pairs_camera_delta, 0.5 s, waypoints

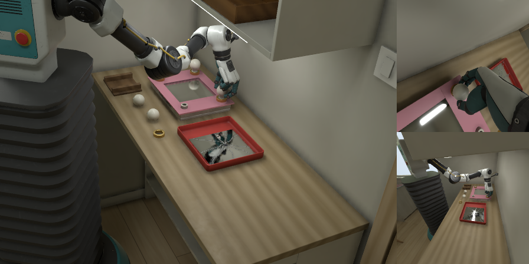R 92 -164 1970, -35 63 69, 72 66 -23, 35, tips 9 23 124, 25 73 125, 6 73 126, -10 43 55, -22 42 51. Base. Camera 1033, 6 -83 -55

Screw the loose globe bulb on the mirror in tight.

position x=+0 y=-1 z=+0 rotation rx=-0.2 ry=+0.3 rz=+0.2 grip=+26 thumb thumb_x=+5 thumb_y=-13 thumb_z=+1 index index_x=-1 index_y=+12 index_z=+0 middle middle_x=+0 middle_y=+12 middle_z=+0 ring ring_x=+0 ring_y=-2 ring_z=+6 little little_x=+0 little_y=-2 little_z=+5 | base forward=+0 left=+0 turn_left=+0.0
